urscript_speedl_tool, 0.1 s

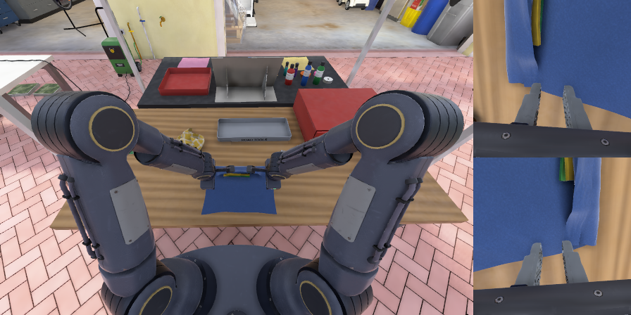R 136 644 393, 0 93 36, 0 -36 93, 24. L -108 643 392, -1 93 36, 1 36 -93, 27. Base. Head 0 52. Camera 693, 0 78 62, 100 0 0

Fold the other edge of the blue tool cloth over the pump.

speedl(in_tool([-0.003, -0.026, -0.036, 0.35, -0.02, 0.01]), a=5) # right
rq_move(190) # right
speedl(in_tool([-0.010, 0.021, -0.032, -0.38, -0.01, 0.00]), a=5) # left
rq_move(193) # left
set_base([0.000, 0.000, 0.00])
set_head([0.00, 0.00])
